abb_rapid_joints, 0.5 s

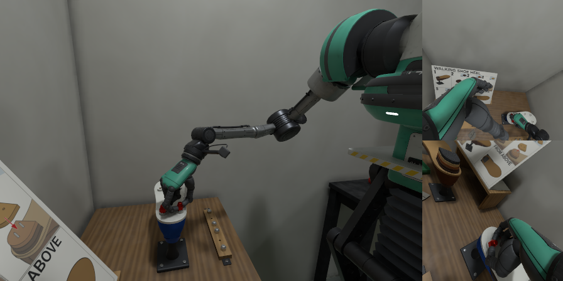R joints 11 40 -20 96 51 -57 -16, 478 -248 170, -1 0 -100, 85 53 -1, 4, tips 18 33 106, 19 60 108, 6 45 63, -10 41 57, -22 41 51. L joints 71 18 -25 100 57 -106 85, 498 30 645, -4 -73 -68, -93 -22 29, 96, tips 15 12 123, 21 -106 124, 4 -106 125, -13 -107 122, -28 -104 102. Torso joints 428. Base. Camera 514 262 494, -23 -94 -24, -97 23 2
T_ROB_R: MoveAbsJ [11.2,40.5,-19.7,95.8,51.5,-56.9,-15.8], vmax, fine, tool0;
T_ROB_R: g_MoveTo 4.1;
T_ROB_R: Set_thumb [17.8,33.1,105.9];
T_ROB_R: Set_index [18.6,59.8,108.3];
T_ROB_R: Set_middle [6.4,44.6,63.5];
T_ROB_R: Set_ring [-9.7,41.0,56.9];
T_ROB_R: Set_little [-21.6,41.1,51.3];
T_ROB_L: MoveAbsJ [70.7,17.9,-25.0,99.6,56.8,-105.5,85.3], vmax, fine, tool0;
T_ROB_L: g_MoveTo 96.0;
T_ROB_L: Set_thumb [15.0,12.0,123.1];
T_ROB_L: Set_index [21.1,-105.6,124.2];
T_ROB_L: Set_middle [3.9,-106.2,125.3];
T_ROB_L: Set_ring [-12.6,-106.9,121.5];
T_ROB_L: Set_little [-28.1,-104.4,102.2];
Set_torso [427.9];
Set_base [0.0,0.0,0.0];

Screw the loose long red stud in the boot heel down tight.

T_ROB_R: MoveAbsJ [12.7,41.5,-21.2,94.2,55.5,-56.5,-21.0], vmax, fine, tool0;
T_ROB_R: g_MoveTo 7.3;
T_ROB_R: Set_thumb [17.7,29.9,106.2];
T_ROB_R: Set_index [18.0,62.5,108.3];
T_ROB_R: Set_middle [6.3,44.1,63.4];
T_ROB_R: Set_ring [-9.6,40.9,57.6];
T_ROB_R: Set_little [-21.2,40.9,51.6];
T_ROB_L: MoveAbsJ [70.6,17.9,-25.0,99.6,56.7,-105.5,85.3], vmax, fine, tool0;
Set_base [-0.1,0.0,0.0];
